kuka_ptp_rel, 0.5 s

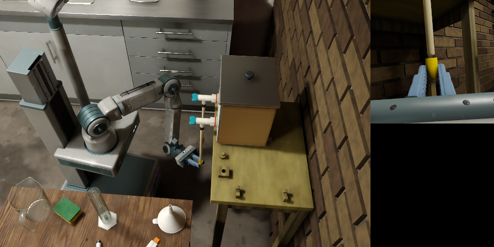R joints -50 86 -20 113 -99 95 -157, 531 43 592, 80 -47 37, -51 -86 -1, 18. Torso joints 292. Base. Camera 696 -789 2021, -16 58 -80, 97 25 -2

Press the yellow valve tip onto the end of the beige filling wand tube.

PTP_REL {A1 -0.38, A2 -1.62, A3 -0.43, A4 1.65, A5 -0.32, A6 -0.27, A7 0.05}
GRIP(0.3)
